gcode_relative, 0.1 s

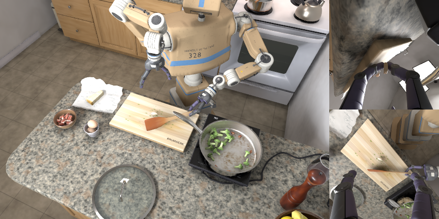R 272 -367 1166, 0 0 -100, 0 100 0, 126, tips 0 -74 146, 0 74 147. L 368 -212 951, 29 -86 -42, 83 0 56, 0, tips 0 12 145, 0 -5 145. Camera 1095 -649 2011, -59 23 -77, 38 93 -1

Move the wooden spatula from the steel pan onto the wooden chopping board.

T2 G91 G1 X0.1 Y0.0 Z0.4 A0.0 B0.0 C0.0 S0.0
T2 M100 (thumb) 0.0 12.1 6.5
T2 M100 (index) 0.0 -15.5 10.0
